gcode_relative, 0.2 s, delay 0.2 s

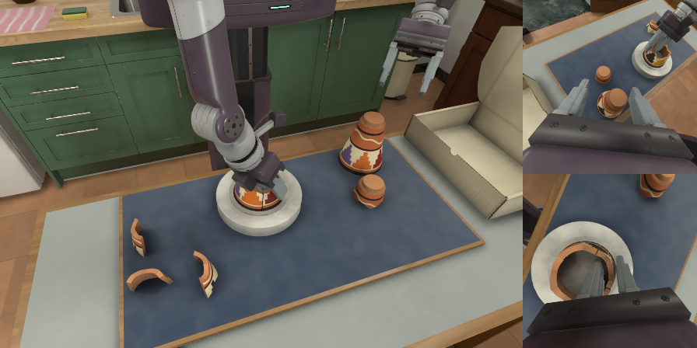R 422 8 81, -7 45 -89, 76 61 25, 25. L 320 299 234, 56 -45 -69, -62 -79 1, 70. Camera 824 -108 561, -68 15 -72, 20 98 1

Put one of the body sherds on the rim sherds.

T1 G91 G1 X2.2 Y-8.4 Z25.3 A0.1 B0.3 C-0.3 S24.9
